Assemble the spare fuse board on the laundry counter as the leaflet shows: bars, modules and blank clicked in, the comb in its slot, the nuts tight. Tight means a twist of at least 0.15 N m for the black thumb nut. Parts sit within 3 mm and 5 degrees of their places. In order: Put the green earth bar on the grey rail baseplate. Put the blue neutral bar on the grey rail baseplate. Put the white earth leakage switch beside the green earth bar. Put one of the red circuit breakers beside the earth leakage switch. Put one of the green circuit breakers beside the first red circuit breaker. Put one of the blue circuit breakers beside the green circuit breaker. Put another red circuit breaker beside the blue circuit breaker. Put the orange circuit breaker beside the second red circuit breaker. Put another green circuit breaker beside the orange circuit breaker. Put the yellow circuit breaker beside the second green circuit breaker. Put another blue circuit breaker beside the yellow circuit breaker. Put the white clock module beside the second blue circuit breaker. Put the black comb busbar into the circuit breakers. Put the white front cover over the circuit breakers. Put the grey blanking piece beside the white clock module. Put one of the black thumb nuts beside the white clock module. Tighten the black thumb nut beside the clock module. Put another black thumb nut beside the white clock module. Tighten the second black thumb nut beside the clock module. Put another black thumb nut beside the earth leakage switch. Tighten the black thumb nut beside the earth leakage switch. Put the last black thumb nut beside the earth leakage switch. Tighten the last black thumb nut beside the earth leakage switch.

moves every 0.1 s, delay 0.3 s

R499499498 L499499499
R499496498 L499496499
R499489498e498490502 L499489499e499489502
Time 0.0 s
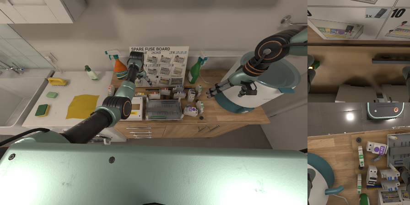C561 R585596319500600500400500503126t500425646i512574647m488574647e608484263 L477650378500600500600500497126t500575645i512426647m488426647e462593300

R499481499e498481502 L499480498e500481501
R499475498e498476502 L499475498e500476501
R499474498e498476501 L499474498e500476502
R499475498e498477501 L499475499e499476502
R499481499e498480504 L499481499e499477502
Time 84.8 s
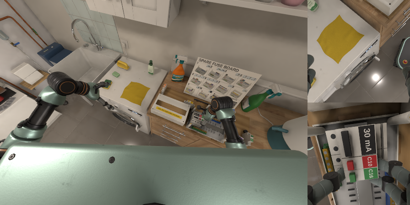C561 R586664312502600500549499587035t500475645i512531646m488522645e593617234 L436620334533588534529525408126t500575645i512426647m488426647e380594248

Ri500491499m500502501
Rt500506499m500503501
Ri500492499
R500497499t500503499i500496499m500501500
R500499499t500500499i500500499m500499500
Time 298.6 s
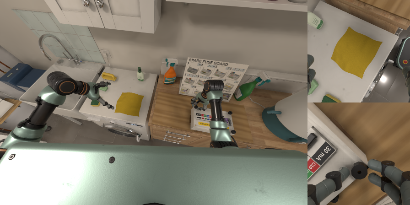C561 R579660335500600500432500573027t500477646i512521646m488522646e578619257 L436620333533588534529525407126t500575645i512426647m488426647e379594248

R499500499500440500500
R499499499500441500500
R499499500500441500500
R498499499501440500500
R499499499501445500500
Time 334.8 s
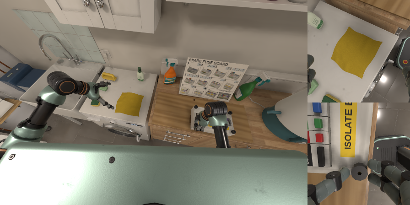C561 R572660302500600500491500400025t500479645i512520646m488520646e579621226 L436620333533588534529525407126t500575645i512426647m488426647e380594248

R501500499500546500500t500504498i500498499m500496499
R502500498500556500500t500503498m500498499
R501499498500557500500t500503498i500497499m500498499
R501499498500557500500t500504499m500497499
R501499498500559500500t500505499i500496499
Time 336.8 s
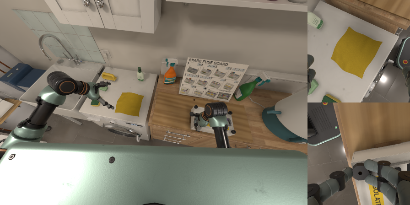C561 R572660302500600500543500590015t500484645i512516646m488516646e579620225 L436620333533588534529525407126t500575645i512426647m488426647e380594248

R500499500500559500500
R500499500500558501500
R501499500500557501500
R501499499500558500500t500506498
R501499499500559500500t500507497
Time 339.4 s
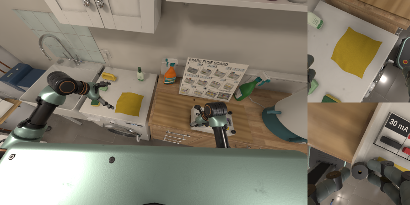C561 R572660302500600500592500539025t500478645i512521646m488521646e578621225 L436620334533588534529525407126t500575645i512426647m488426647e380594248

R501499500500440500500
R501499500500441500500
R501499500501440500500
R501499500501440499500
R501500501500439499500
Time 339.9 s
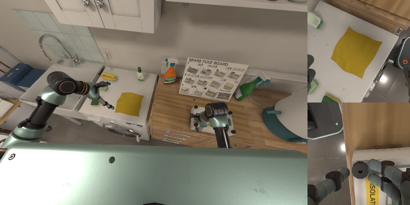C561 R572660302500600500510500599027t500478645i512521646m488521646e580620225 L436620334533588534529525407126t500575645i512426647m488426647e380594248

R500500501500440500500
R500499500500441500500
R500499500500441500500
R499499500500441500500
R499500500501440500500
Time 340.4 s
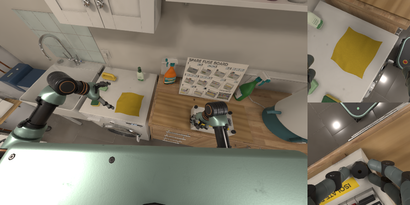C561 R573660303500600500412500547027t500478645i512521646m488521646e580620225 L436620334533588534529525407126t500575645i512426647m488426647e380594248

R499500499501439500500
R499499499500440499500
R499499499500439499500
R499499499500445500500
R499500498500465500500
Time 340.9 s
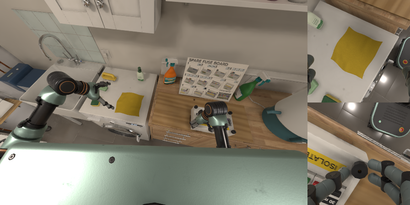C561 R572660303500600500411500455027t500478645i512521646m488521646e579621226 L436620333533588534529525407126t500575645i512426647m488426647e380594248

R500499498501485500500
hold
R501499499500500500500
hold
hold
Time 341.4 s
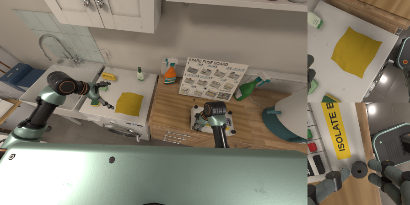C561 R571660303500600500466500406027t500478645i512521646m488521646e577621226 L436620333533588534529525407126t500575645i512426647m488426647e380594248

R500500499500501500500t500504500i500497500m500497500
R500500499500502500500t500511500i500489500m500489500
R500500498500503500500
R500499498500503500500t500504498i500497499m500498499
R500500499500503500500t500511494i500492496m500496497
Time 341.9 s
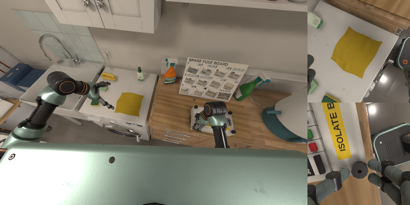C561 R571660303500600500465500406023t500480645i512520646m488520646e577621226 L436620333533588534529525407126t500575645i512426647m488426647e380594248

R500500499500507500500t500519490i500486493m500491495
R501499499500525501500
R501499499500544501500t500520491i500483494m500489496
R501499499500554500500
R501498499500558500500t500518492i500485494m500491497
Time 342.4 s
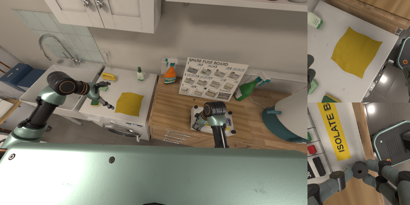C561 R571660303500600500459500409014t500484645i512517646m488513645e577621226 L436620333533588534529525407126t500575645i512426647m488426647e380594248

R501498499500558500500t500519491i500483493m500490496
R502499499500558500500i500484494
R501499498500556500500
R501498498500556500500
R501498498500558500500t500514494i500488496m500494498
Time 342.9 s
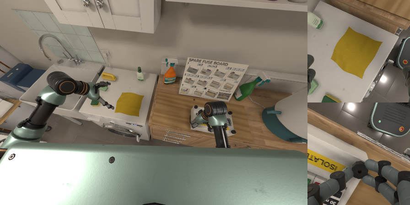C561 R572660303500600500403500478013t500484645i512517646m488512645e578621226 L436620333533588534529525407126t500575645i512426647m488426647e379594248

R501499498500558500500t500515493i500487495
R501499498500556500500t500518492i500485494m500492497
R501498498500558500500t500513495i500488496m500494498
R500498498500557500500t500515494i500486495m500493497
R500499497500558500500i500487495
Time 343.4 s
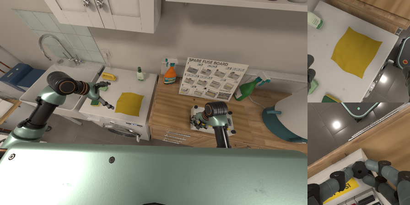C561 R573660302500600500430500571014t500484645i512517646m488512645e579620225 L436620333533588534529525407126t500575645i512426647m488426647e380594248

R500499497500558500500t500514495i500488496m500494498
R500499498500557500500t500515494i500487495
R500499498500557500500t500513494
R500499498501557500500
R499499498500558500500
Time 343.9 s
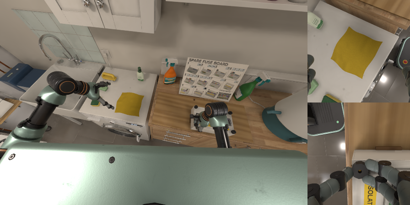C561 R573660302500600500524500597014t500484645i512517646m488512645e580620225 L436620333533588534529525407126t500575645i512426647m488426647e380594248

R499499498500557501500t500515494m500493497
R499498500500558501500t500516493i500485494m500493497
R499498500500553500500t500518492i500483493m500494497
R500499501500535500500t500519491i500482492
Rm500497499
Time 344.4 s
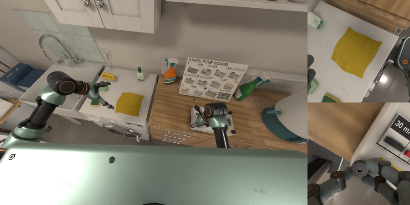C561 R572660301500600500596500529012t500485645i512517646m488510644e579620224 L436620334533588534529525407126t500575645i512426647m488426647e380594248

Ri500481492
hold
Rt500514494i500485495
R501498501501500500500t500505499i500495499m500499500
R501498501501498500500t500499500i500501500m500501500
R502498501500498500500t500498500i500502500m500502500
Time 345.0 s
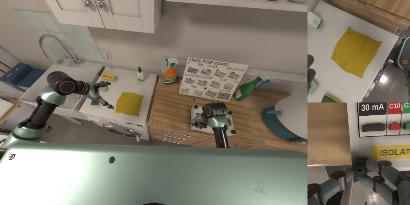C561 R571660301500600500598500480011t500485645i512517646m488508643e578620224 L436620334533588534529525408126t500575645i512426647m488426647e380594248

R502498502t500497500i500503500m500503500
R501494502500499500500t500497499i500504499m500505500
R501487501t500488500i500511500m500518502
R502478500502499499500t500478500i500519500m500531502
R504471501504500499500t500478500i500520500m500529501
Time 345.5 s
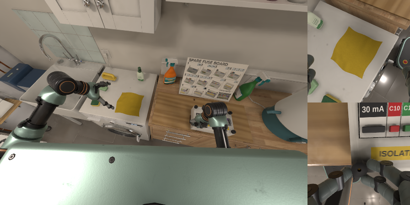C561 R572660302500600500598500482018t500481645i512520647m488511644e578621225 L436620334533588534529525408126t500575645i512426647m488426647e380594248

R513466506505501499500i500513500m500517501
R524465512504501499500
R534467520500501500500t500498500
R539469524497502501500
R534473521497502501500
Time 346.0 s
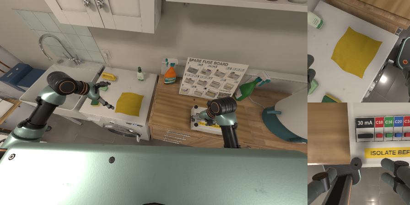C561 R575646304502600506598499481068t500457645i512542647m488542646e587619228 L436620334533588534529525408126t500575645i512426647m488426647e380594248

R523481513
R510490504
R502495499
R499498498501500500500
hold
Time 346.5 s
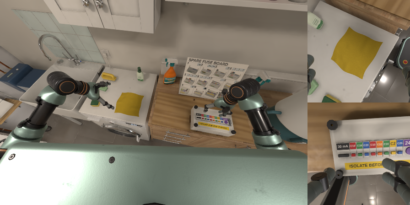C561 R590634313501600503598499479070t500456645i512542647m488543647e614603240 L436620333533588534529525407126t500575645i512426647m488426647e379594247

hold
hold
hold
hold
hold
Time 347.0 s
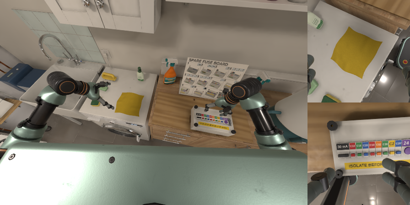C561 R590633314501600504598500479070t500456645i512542647m488543647e616601241 L436620333533588534529525407126t500575645i512426647m488426647e379594248

hold
hold
hold
hold
hold
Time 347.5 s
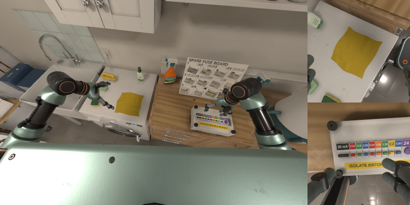C561 R590633313501600504598500479070t500456645i512542647m488543647e616601241 L436620333533588534529525408126t500575645i512426647m488426647e379594248

hold
hold
hold
hold
hold
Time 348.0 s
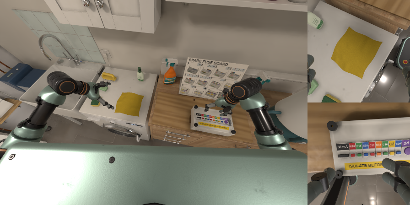C561 R590633313501600504598500479070t500456645i512542647m488543647e616601241 L436620333533588534529525407126t500575645i512426647m488426647e379594248

done
